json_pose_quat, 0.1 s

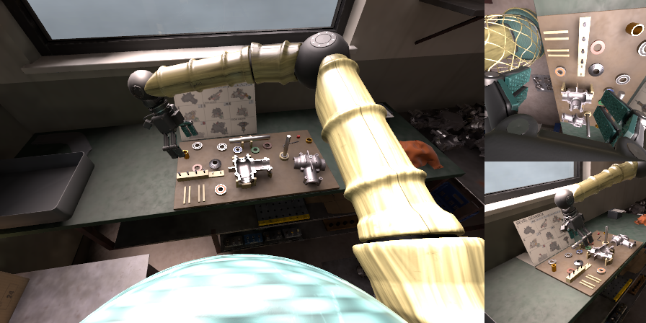R 651 186 238, -14 -35 -93, 97 -22 -6, 112. Base. Head -2 49. Camera 129 -3 740, 66 -2 -75, -3 -100 0
{"arm": {"position": [0.651, 0.186, 0.238], "rotation": [0.093, 0.763, 0.617, -0.167], "gripper": 0.112}, "base": [0.000, 0.000, 0.000], "head": [-0.031, 0.851]}

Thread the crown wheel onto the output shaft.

{"arm": {"position": [0.662, 0.159, 0.229], "rotation": [0.110, 0.799, 0.564, -0.177]}}
